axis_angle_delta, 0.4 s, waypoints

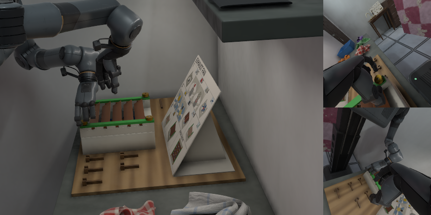R 425 -152 304, 1 0 -100, -48 88 0, 38, tips 17 20 124, 26 74 125, 6 74 124, -13 40 67. L 322 13 128, 0 0 -100, 6 100 0, 26, tips 18 -17 107, 27 -76 109, 6 -44 75, -13 -41 66. Base. Camera 496 -1497 741, 5 93 -36, 100 -8 -5

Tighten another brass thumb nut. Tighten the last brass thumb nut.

right position: 0.0 0.0 0.0; thumb: 0.0 0.0 0.0; index: 0.0 0.0 0.0; middle: 0.0 0.0 0.0; ring: 0.0 0.0 0.0
left position: 0.0 0.0 1.5; gripper: 2.6; thumb: 0.0 0.0 0.0; index: 0.0 0.0 0.0; middle: 0.0 0.0 0.0; ring: 0.0 0.0 0.0
base: 0.0 0.0 0.0
